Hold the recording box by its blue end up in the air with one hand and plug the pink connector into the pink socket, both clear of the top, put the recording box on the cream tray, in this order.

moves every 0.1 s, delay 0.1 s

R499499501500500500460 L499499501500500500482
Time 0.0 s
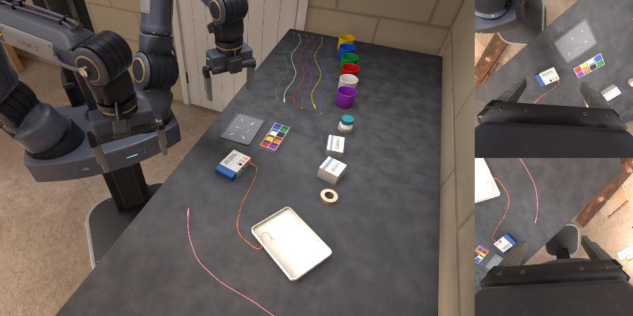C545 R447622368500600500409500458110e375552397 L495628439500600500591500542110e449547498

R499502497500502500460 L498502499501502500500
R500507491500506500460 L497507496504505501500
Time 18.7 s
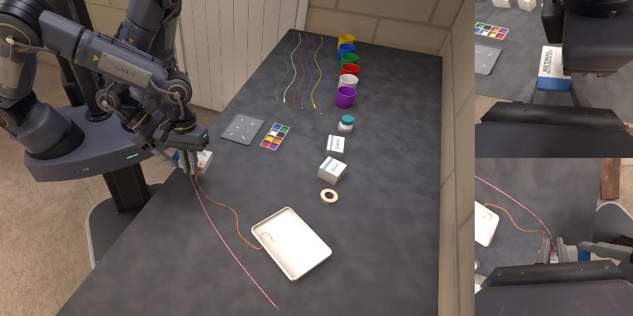C545 R469659395507597478406514533013e397562404 L460660410568570478469500405065e460553433

R489472491
R484471481
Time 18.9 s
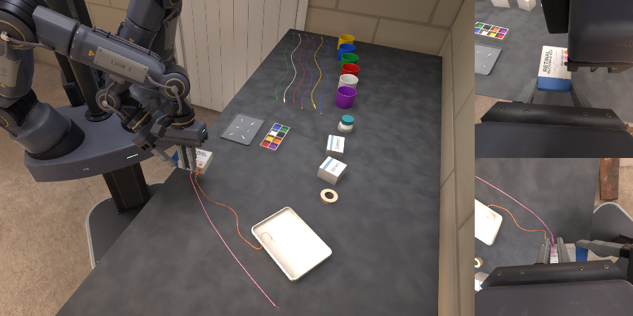C545 R469655394507597478406514533013e395561404 L460661410567570478469500405065e460553433

R478478470
R473486462
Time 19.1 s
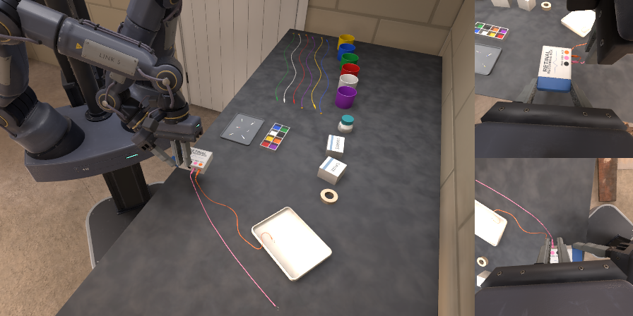C545 R466648390507597478407514533018e390558402 L460660410567570478469500405065e460553433

R470491458
R469493456e472495480
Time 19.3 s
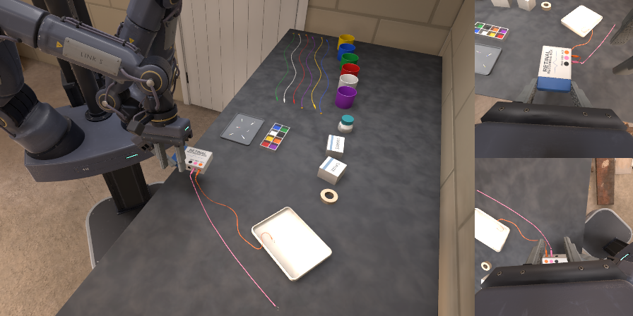C545 R458645380507597479406514533050e381555397 L460661410567570478469500405065e460553433

R469493457
R470494458
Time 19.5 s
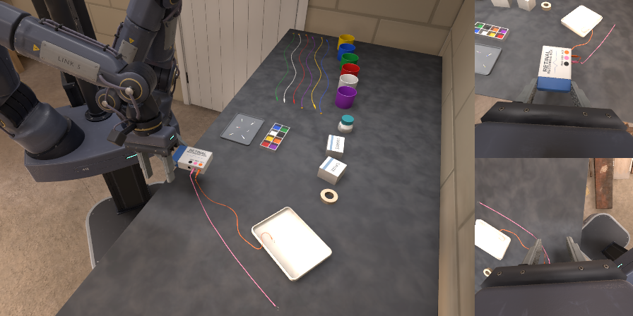C545 R452643370507597479406514533050e375554393 L460660410567570478469500405065e460553433

R476495467
R483496477
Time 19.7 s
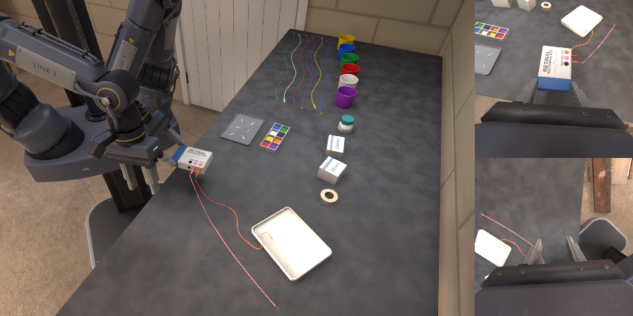C545 R447642363507597479406514533050e373554391 L460660410567570478469500405065e460553433

R491497489
hold
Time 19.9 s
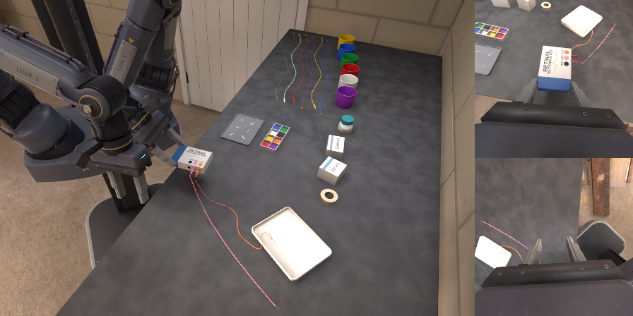C545 R442642357507597479406514533050e369553390 L460660410567570478469500405065e460553433

hold
hold
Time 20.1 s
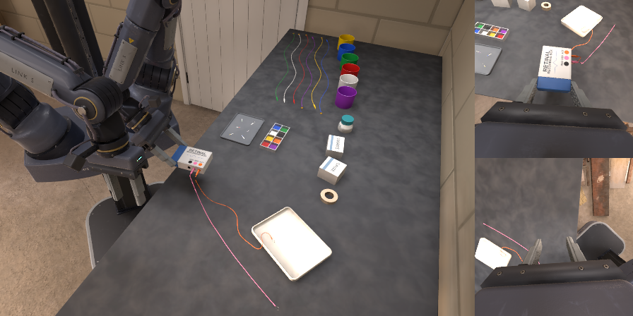C545 R442641356507597479406514533050e369553390 L460660410567570478469500405065e460553433

hold
L506499496500502500500
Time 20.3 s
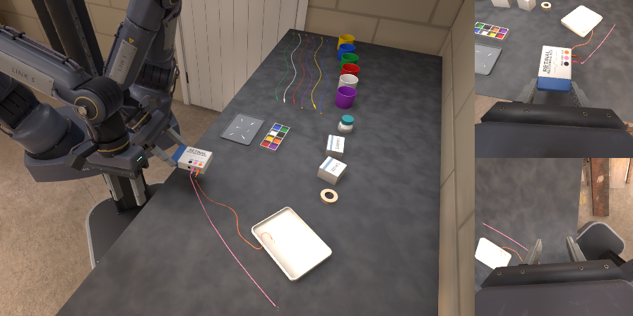C545 R442642357507597479406514533050e369553390 L460660410567570478469500405065e460553433

L514500490500504500500
R500500500 L525502483500506499500
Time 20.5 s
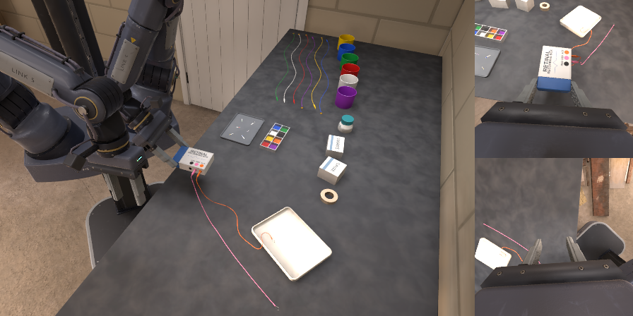C545 R442641357507597478406514533050e369553390 L462661408567571476467500406065e461552434

L535502475500509499500
L541502471499510500500
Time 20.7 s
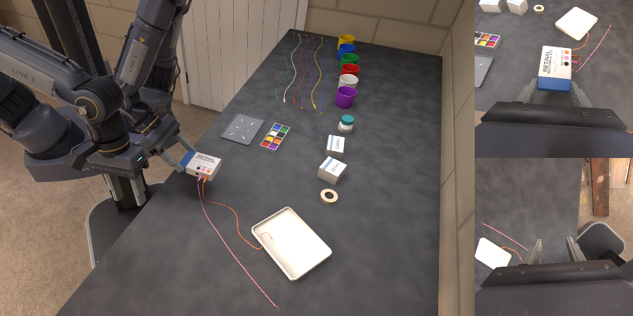C545 R442642356507597478406514533050e369553390 L469661404566570473462501408065e465553436

L543502470499511500500
L543502470499511499500
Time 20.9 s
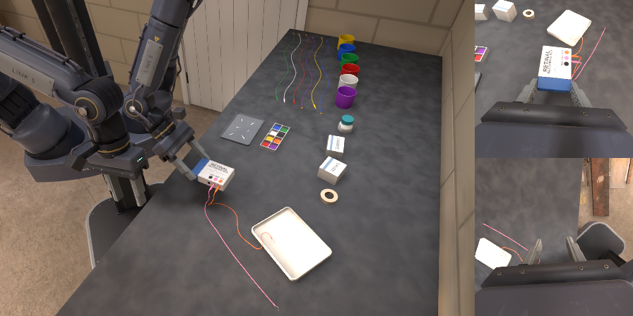C545 R442642356507597478406514533050e369553390 L481662395562571467453500412065e472553442

R499499501 L544502469499511499500
L544502468500512500500
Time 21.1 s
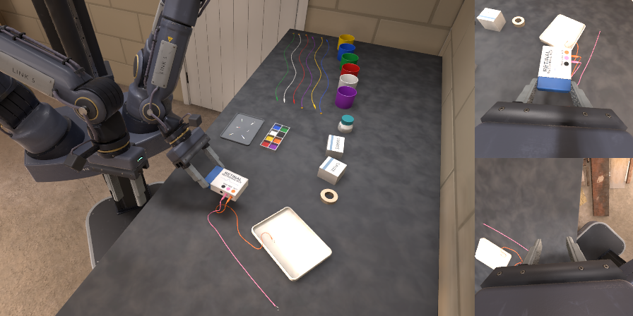C545 R442642356507597478406514533050e369553390 L490663388560570462446500416065e476554444

L544502469500512500500
L544502469499511499500
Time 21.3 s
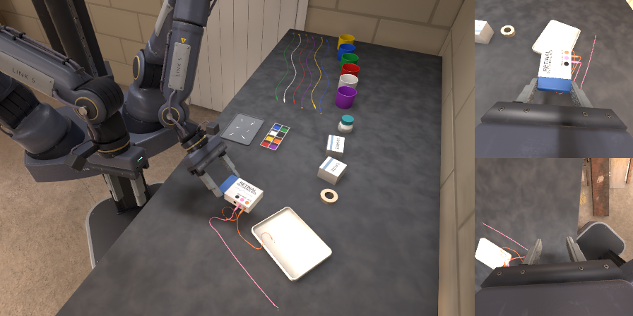C545 R442642356507597478406514533050e369553390 L498664383557571458440500420065e478555445

L544502469499511499500
L542502469499511500500
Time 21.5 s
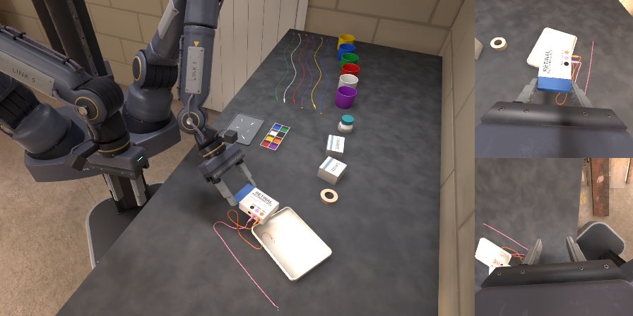C545 R442642356507597478406514533050e369553390 L508665376553570453434500425065e481557446

L542502469499512500500
L541503471500511499500
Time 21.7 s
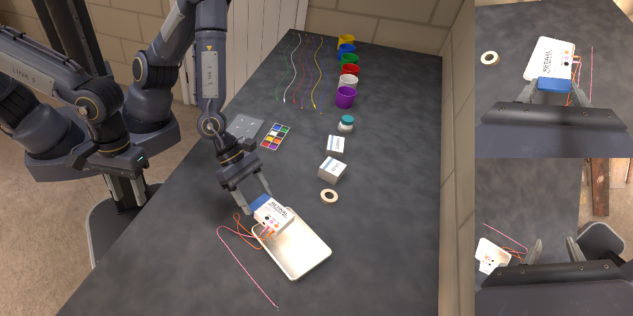C545 R442642356507597478406514533050e369553390 L517666369549571449428500431065e485559445

L538505472500510499500
L528509479499508500500
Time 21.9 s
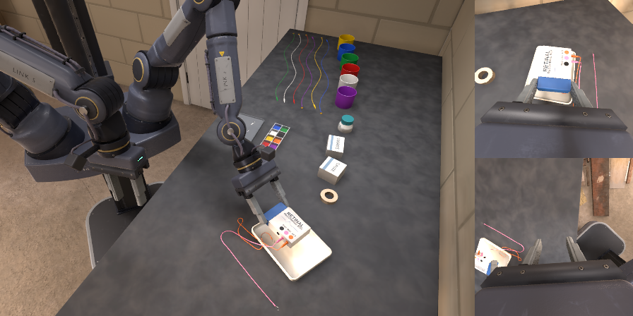C545 R442642356507597478406514533050e369553390 L526667363545571445422501437065e488562443

L517510487499505500500
L507506493
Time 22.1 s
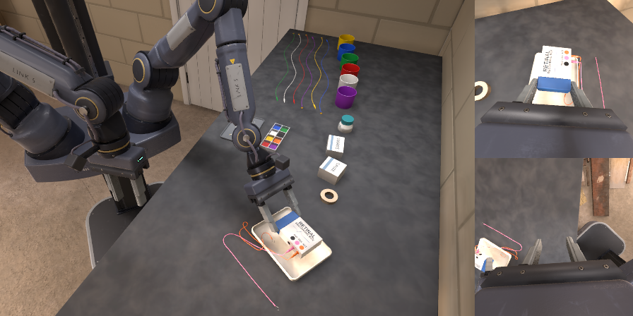C545 R443642356507597478406514533050e369553390 L533670359541571443419500442065e493568440

hold
hold
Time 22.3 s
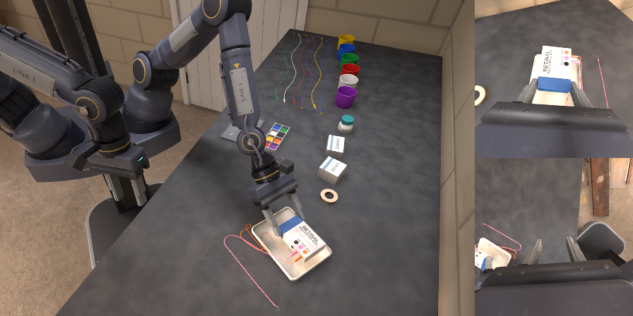C545 R443642356507597478406514533050e369553390 L533671358541571442418500442065e494569440

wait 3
L499498500
hold
hold
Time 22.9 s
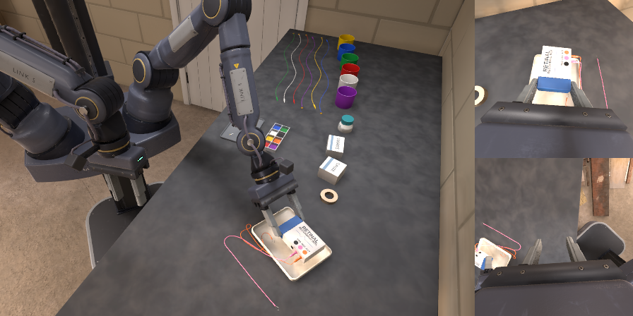C545 R442642356507597478406513533050e369553390 L533671358541570442418500442065e494569440

L498498500
hold
L499498500
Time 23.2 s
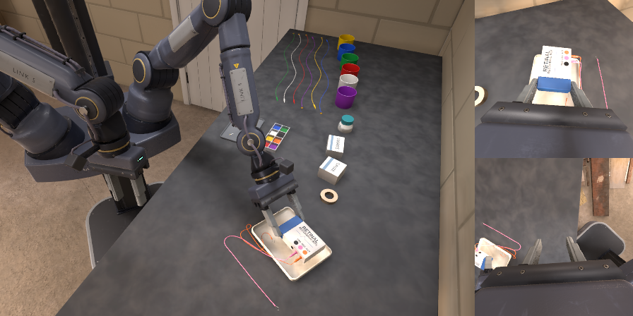C545 R442642356507597478406513533050e369553390 L533671358541570442418500442065e493569440

hold
hold
hold
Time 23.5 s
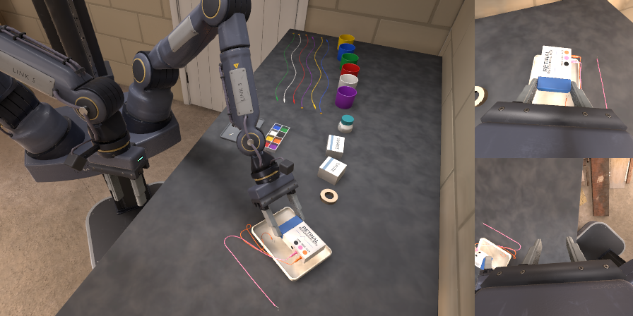C545 R442642356507597478406513533050e369553390 L533671358541570442418500442065e493569440

L499499501
L499503501
L499508501
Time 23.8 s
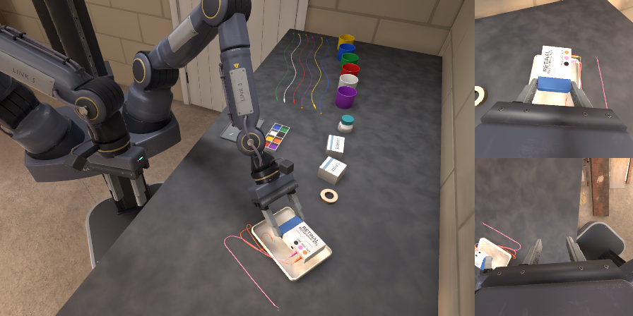C545 R442642356507597478406514533050e369553390 L533671358541570442418500442065e494569440

L499514501
L499517501
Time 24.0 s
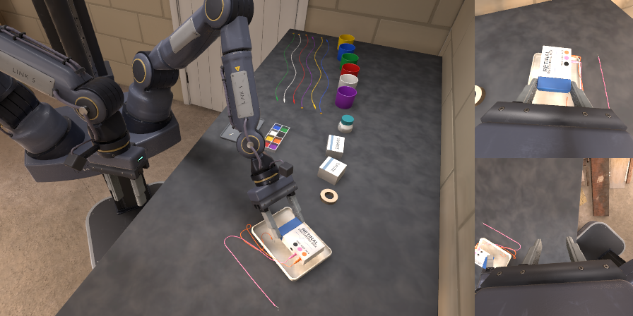C545 R442642356507597478406514533050e369553390 L533675358541570442418500442065e496572439

L499513501
L499508501
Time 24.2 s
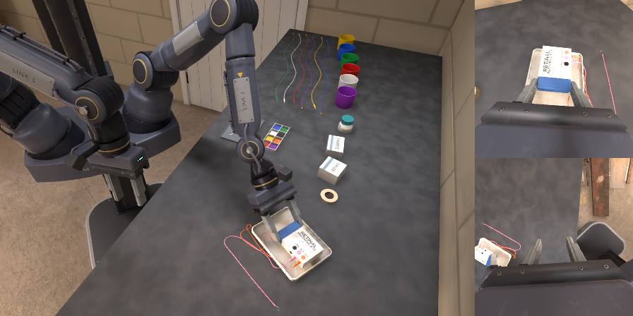C545 R443642356507597478406513533050e369553390 L533678358541570442418500442065e499575439

L499503501
hold
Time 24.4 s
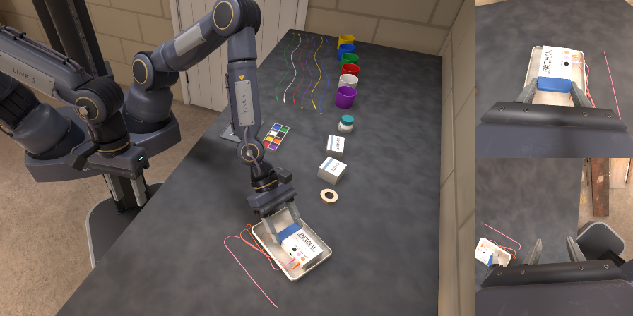C545 R442642356507597478406514533050e369553390 L533679358541570442418500442065e499575439

L499499500500500499500
hold
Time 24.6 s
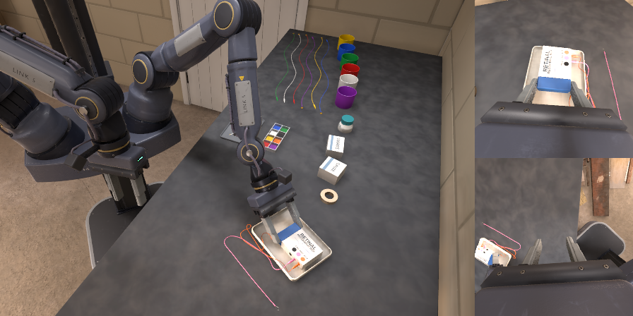C545 R442642356507597478406514533050e369553390 L533679358541570442418500442065e500576439

hold
L499500501
hold
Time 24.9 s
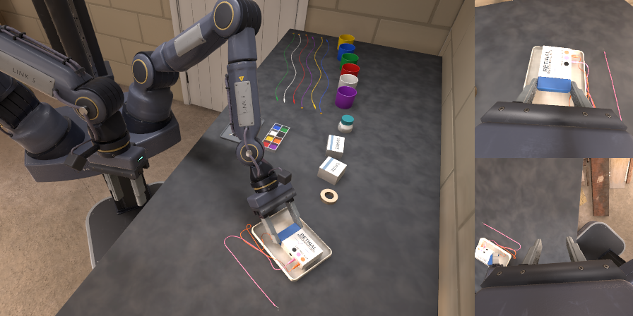C545 R442642356507597478406514533050e369553390 L533679358542570442418501442065e500576439

hold
L499500501500500500513
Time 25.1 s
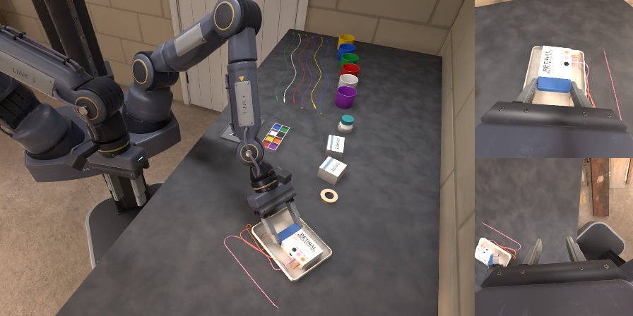C545 R442642356507597478406514533050e369553390 L533679358542570442418500442065e500576439

hold
hold
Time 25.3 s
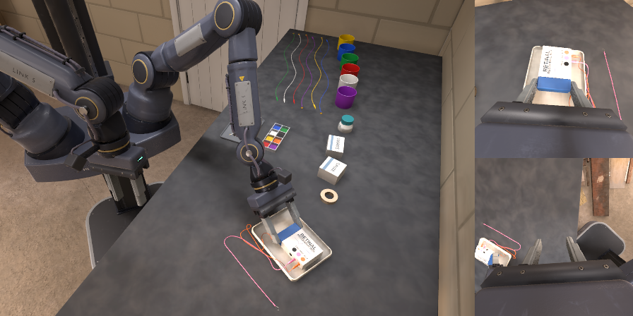C545 R442642356507597478406514533050e369553390 L533679358541570442418500442065e500576439

hold
hold
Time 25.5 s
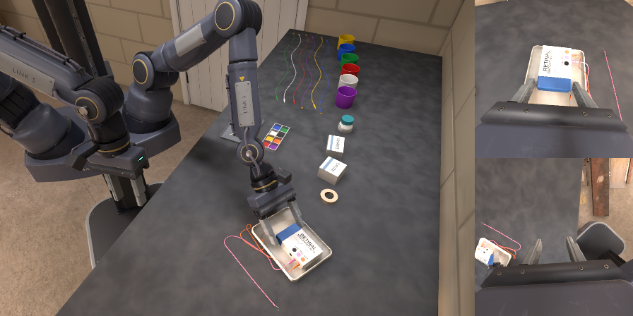C545 R442642356507597478406513533050e369553390 L533680358541570442418500442078e500576439

hold
L499497500
L498494501
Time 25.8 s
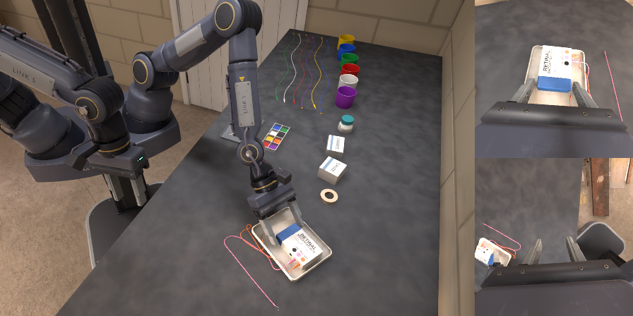C545 R442642356507597478406513533050e369553390 L533679358541570442418500442078e500576439

L498489502
L496479505
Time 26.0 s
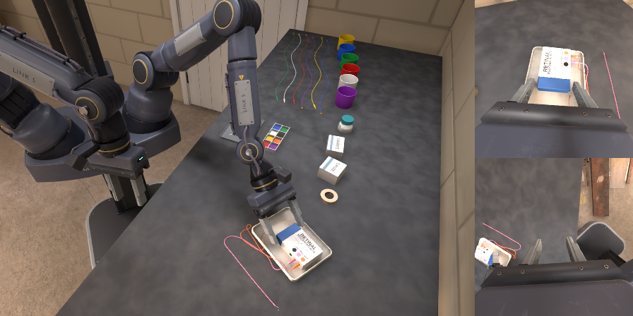C545 R442642356507597478406513533050e369553390 L533678358541570442418500442078e499575440

L493469508
L490461512
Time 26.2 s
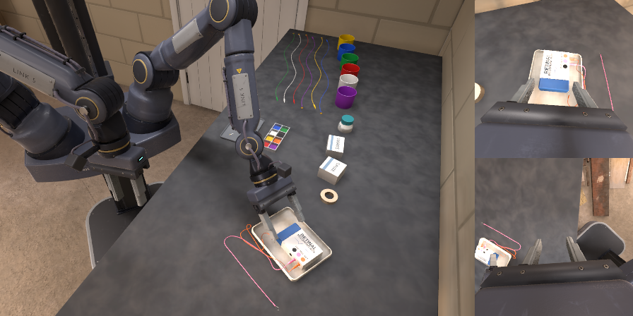C545 R443642356506597478406513533050e369553390 L532673360541570442418500442078e497572441

L489459514
L490466512
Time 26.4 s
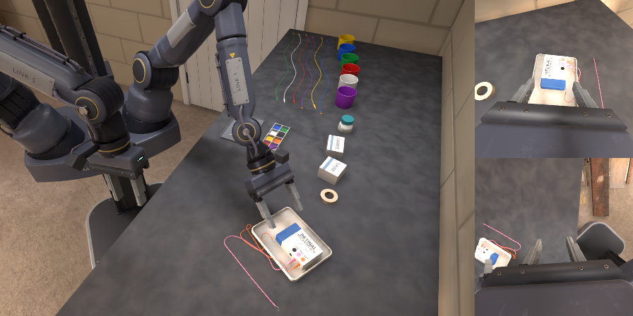C545 R442642356506597478406513533050e369553390 L530664362542570442418500442078e491565444

L493475509
L496488505
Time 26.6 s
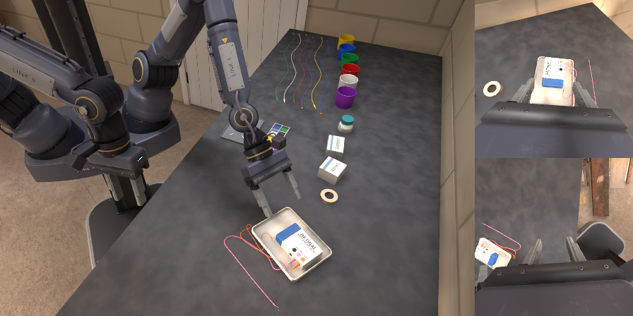C545 R442642356507597478406513533050e369553390 L528656365542570442418500442078e483557448

hold
hold
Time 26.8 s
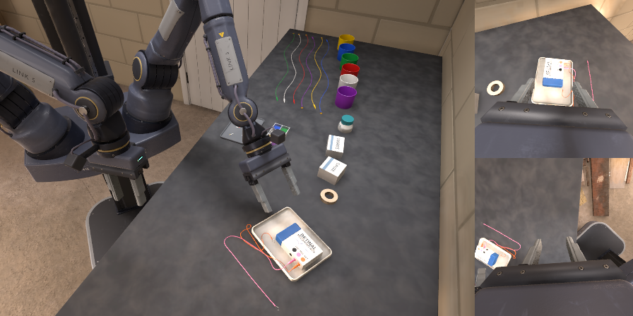C545 R442642356507597478406513533050e369553390 L528656365541570442418500442078e482557448

hold
hold
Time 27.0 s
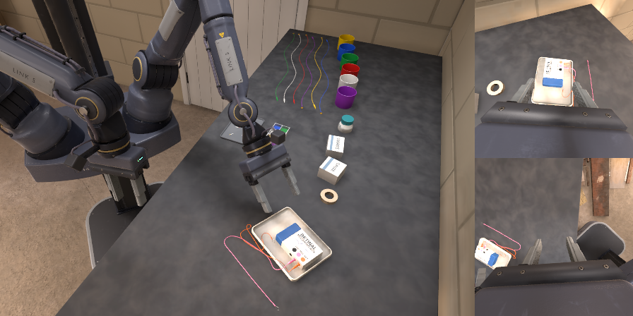C545 R442642356507597478406513533050e369553390 L528656365541570442418500442078e482557448

L499499501
hold
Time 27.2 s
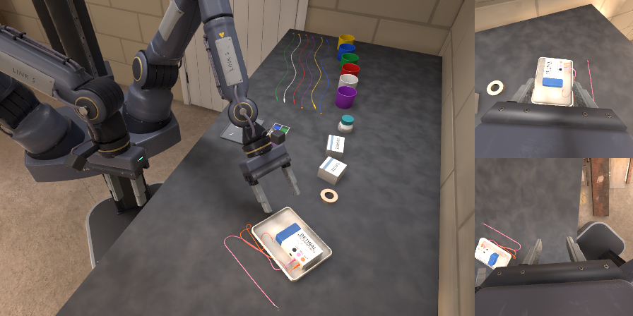C545 R442642356507597478406514533050e369553390 L528656365542570442418500442078e482557448

hold
hold
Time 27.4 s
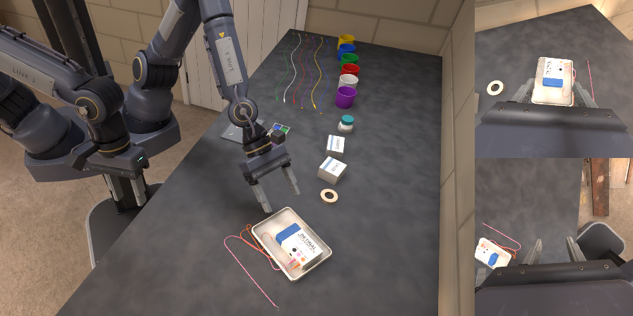C545 R442642356507597478406514533050e369553390 L528656365541570442418500442078e482557448

hold
hold
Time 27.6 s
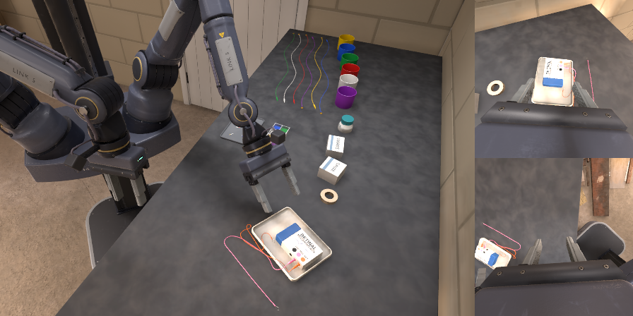C545 R442642356507597478406514533050e369553390 L528656365542570442418500442078e482557448

done
